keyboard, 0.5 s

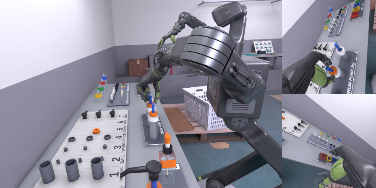R 180 79 1165, 0 100 0, -98 0 19, 96, tips 15 -12 123, 21 106 124, 4 106 125, -13 107 122, -28 104 102. L 35 271 732, 3 100 -3, 77 -4 -64, 36, tips 15 -22 124, 24 -72 125, 7 -73 125, -10 -42 58, -22 -41 52. Base. Camera 413, -1 31 95, 100 4 0

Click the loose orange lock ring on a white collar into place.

L> r1 x23 thumb 0 -11 0 index 0 13 0 middle 0 12 0 ring 0 1 5 little 0 1 4
